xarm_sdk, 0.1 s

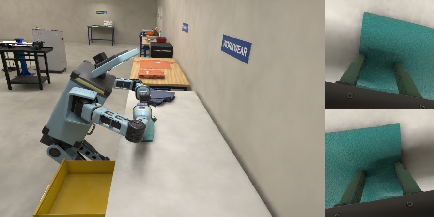R 404 -102 826, 1 0 -100, -3 -100 0, 55. L 418 109 827, 0 1 -100, -2 -100 -1, 55. Base. Camera 368 -1464 1614, 11 91 -39, 99 -10 5
right.set_servo_cartesian([403.8, -102.2, 826.1, 179.9, -0.6, -1.5])
right.set_gripper_position(428)
left.set_servo_cartesian([418.4, 109.2, 826.9, -179.7, 0.0, -1.1])
left.set_gripper_position(423)
base.move(0.0, 0.0, 0.0)

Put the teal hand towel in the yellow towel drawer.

right.set_servo_cartesian([403.8, -102.2, 822.1, 179.9, -0.6, -1.5])
left.set_servo_cartesian([418.4, 109.2, 822.9, -179.7, 0.0, -1.1])
